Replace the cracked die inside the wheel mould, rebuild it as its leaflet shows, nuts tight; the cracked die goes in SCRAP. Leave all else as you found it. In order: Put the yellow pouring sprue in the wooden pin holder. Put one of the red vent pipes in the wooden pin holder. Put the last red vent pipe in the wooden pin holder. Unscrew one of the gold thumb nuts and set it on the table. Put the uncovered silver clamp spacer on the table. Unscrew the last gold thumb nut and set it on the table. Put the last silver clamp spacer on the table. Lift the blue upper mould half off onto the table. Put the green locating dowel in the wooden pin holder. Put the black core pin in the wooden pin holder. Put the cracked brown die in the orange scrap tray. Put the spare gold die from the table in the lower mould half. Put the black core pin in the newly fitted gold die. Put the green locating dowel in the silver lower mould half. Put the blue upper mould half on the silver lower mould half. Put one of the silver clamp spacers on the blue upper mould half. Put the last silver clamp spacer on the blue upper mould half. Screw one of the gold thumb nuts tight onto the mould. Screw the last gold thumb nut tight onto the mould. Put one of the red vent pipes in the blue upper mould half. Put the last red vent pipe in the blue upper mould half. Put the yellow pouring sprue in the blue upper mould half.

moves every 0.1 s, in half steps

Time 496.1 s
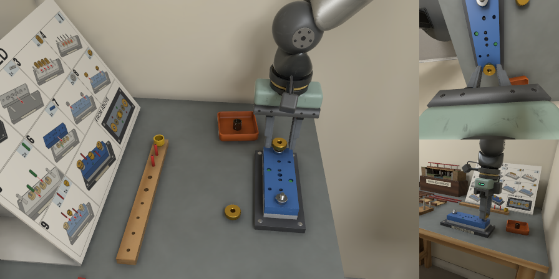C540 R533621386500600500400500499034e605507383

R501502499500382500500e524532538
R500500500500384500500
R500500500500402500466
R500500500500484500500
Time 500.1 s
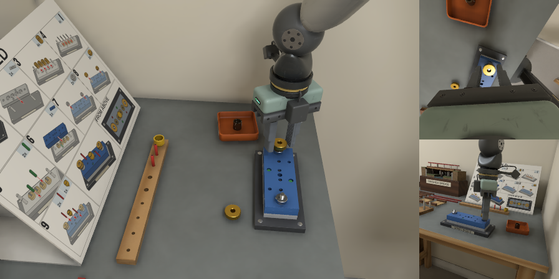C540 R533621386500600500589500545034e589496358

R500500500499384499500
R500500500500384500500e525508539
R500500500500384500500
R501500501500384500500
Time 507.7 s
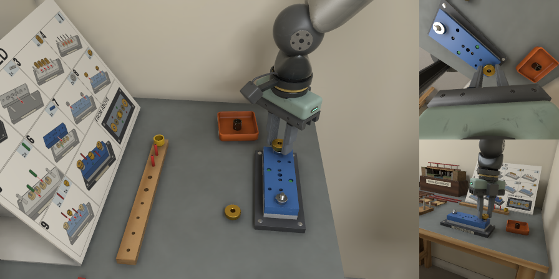C540 R533621386499600500443500582027e601503376

R503498500500616497500
R503498500499618499500e479484468
R503498500499616499500
R503498500499616499500
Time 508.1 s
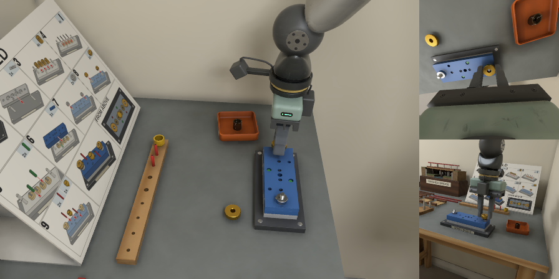C540 R533621386499600500528500596027e595499368

R501498499499618499500
R501498499499616499500e480492467
R501498499500616500500
R501498499500616500500
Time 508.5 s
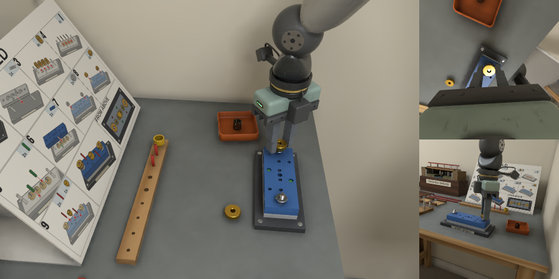C540 R533622386500600500593500538027e590497360

R501498499500616500500
R501498499500616500500e481496471
R501498499500618500500
R501498499500618500500
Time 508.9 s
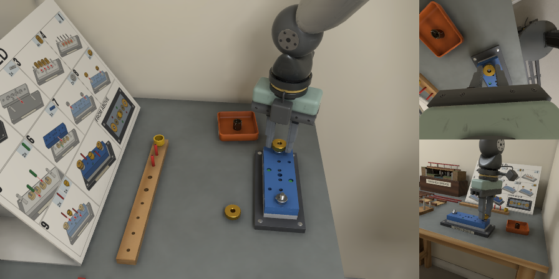C540 R533622386500600500592500461027e585496353

R501498499500616500500
R501498499500616500500
R501498499500600500510
R500498500500518500507
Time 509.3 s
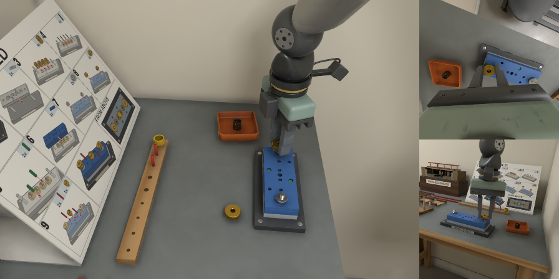C540 R533622386500600500531500405027e580496346

R500498500500430500500e518496525
R500498500500392500500
R501498499500386500500
R501498499500384500500
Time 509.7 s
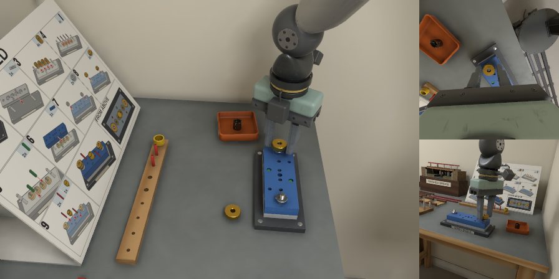C540 R533621385500600500589500455034e584496352

R500500500500386500500
R500502500500386500500e524506538
R500500500500386500500
R500500500500386500500
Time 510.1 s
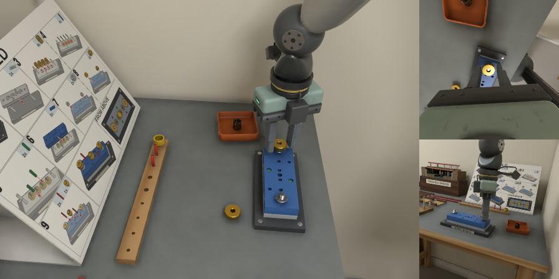C540 R533621386500600500595500530034e589496359

R499500499500386500500
R500500500499386499500
R501500501499388499500
R500502500500388500500e525512539
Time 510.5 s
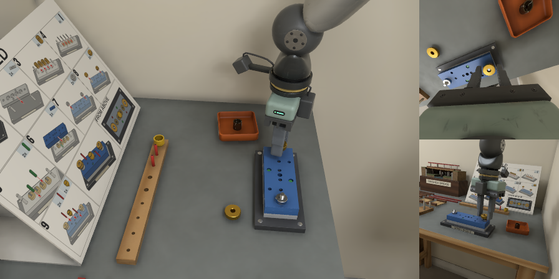C540 R533621386500600500528500596034e594498366

R500500500500386500500
R500500500500386500500
R500500500500386500500
R500500500500386500500
